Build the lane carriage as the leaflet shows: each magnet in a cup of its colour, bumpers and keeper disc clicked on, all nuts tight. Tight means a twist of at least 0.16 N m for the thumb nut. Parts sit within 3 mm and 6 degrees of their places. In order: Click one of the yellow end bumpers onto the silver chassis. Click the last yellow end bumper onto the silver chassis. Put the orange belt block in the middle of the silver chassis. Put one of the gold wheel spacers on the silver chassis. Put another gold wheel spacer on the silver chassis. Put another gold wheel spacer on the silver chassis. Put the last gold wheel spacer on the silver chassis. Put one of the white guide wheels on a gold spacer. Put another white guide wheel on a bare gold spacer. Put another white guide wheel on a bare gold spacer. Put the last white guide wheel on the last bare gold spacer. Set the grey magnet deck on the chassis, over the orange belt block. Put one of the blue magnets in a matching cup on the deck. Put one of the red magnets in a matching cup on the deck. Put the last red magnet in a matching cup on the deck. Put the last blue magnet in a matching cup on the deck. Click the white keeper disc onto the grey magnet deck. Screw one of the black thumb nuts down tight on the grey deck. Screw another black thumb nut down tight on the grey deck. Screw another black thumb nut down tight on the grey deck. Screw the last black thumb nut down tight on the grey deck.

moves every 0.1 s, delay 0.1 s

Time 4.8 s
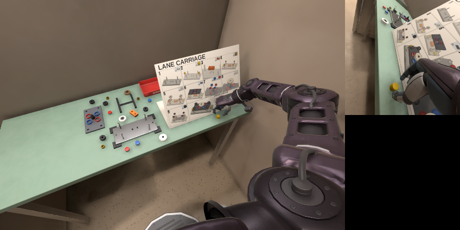C553 R556652368500600500404500527018t513518604i513561605m505536563r492533556l482533550e580574308

R500509499
hold
R499501499
hold
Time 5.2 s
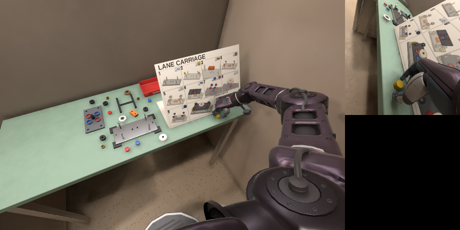C553 R556656368500600500404500527018t513518604i513561605m505536563r492533556l482533550e579576309

hold
R499499498500499500500t500505500i500496500e500505498
R499499498500498500500
Ri500496500
Rt500504500i500496500
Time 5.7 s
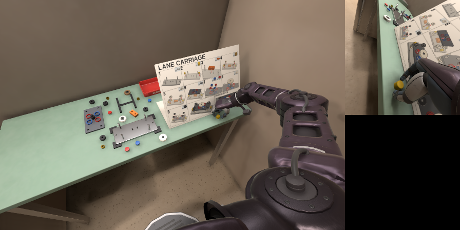C553 R556656368500600500403500526013t513521604i513558605m505536562r492533556l482533550e579578308

Ri500496500
Rt499503500i500496500
Rt499503500i500495500
Rt500504500i501495500
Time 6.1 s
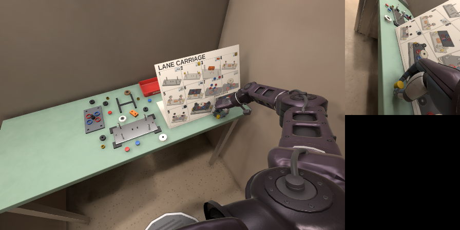C553 R556656368500600500403500525008t513525604i513554605m505536562r492533556l482533550e579578308

Rt501503499i501496499
R499497499t501508497i501493497m500500498r500500498l501500498
R499484498500499500500t502511496i502489496m500500497
R497468497500497500500r500500497
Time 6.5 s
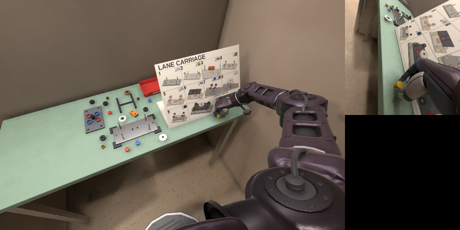C553 R556656368500600500403500525006t512526604i513552605m505536562r492533555l482533550e579577308

R492454494500494500500t501511497i501490497m500500497l500500498
R484450488500492500500m500500497r500500498
R472458480500492500500r500500498l500500498
R464472474500492500500t502510497m500500497r500500498
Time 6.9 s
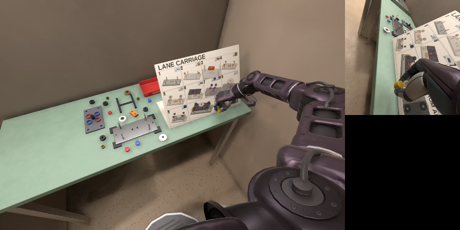C553 R553640366500600500402500518004t512527604i513551605m505536558r492533552l482533547e586568305

R463486474500493500500r500500498l501501498
R469495478500494501500
R481499487499497501500m500500498r500501498l500501498
hold
